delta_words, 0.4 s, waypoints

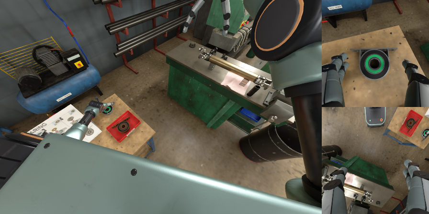R 169 183 473, 0 100 0, -97 0 24, 126, tips 0 -75 146, 12 74 147, -12 74 147. L -484 777 503, -26 81 53, 89 0 45, 126, tips 0 72 146, 12 -71 146, -12 -71 147. Base. Camera 857, 0 84 54, 100 0 0

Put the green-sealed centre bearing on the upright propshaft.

R right 1 near 1 L left 5 down 56 away 5 ccw 4t500501500i500500501m500500500 B500500500
